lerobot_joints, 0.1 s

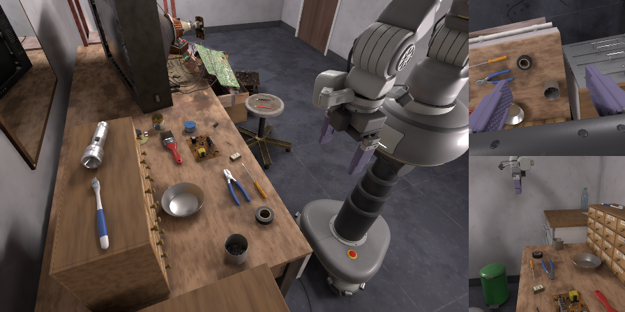R joints -20 32 -1 101 1 47 18, 502 159 367, 0 0 -100, 0 100 0, 94. Torso joints 280. Camera 875 462 742, -27 -67 -69, -93 35 3
{"j1.pos": -19.6, "j2.pos": 32.5, "j3.pos": -1.2, "j4.pos": 100.7, "j5.pos": 0.9, "j6.pos": 46.8, "j7.pos": 17.9, "grip.pos": 100, "t1.pos": 280.3}

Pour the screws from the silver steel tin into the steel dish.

{"j1.pos": -19.6, "j2.pos": 32.6, "j3.pos": -1.2, "j4.pos": 100.7, "j5.pos": 0.9, "j6.pos": 46.7, "j7.pos": 17.9, "grip.pos": 100, "t1.pos": 280.3}
